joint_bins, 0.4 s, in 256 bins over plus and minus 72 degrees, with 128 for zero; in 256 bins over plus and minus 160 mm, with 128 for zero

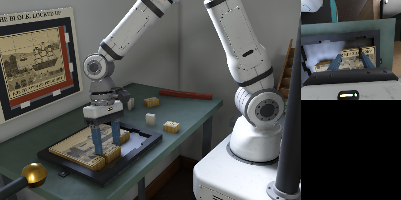R joints -41 19 117 17 48 -155, 358 327 40, -18 14 -97, -6 99 15, 62. Torso joints 359. Base. Camera -201 803 461, 60 -71 -37, -78 -63 -4

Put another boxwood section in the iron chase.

126 129 126 128 128 130 144 128 128 128 128
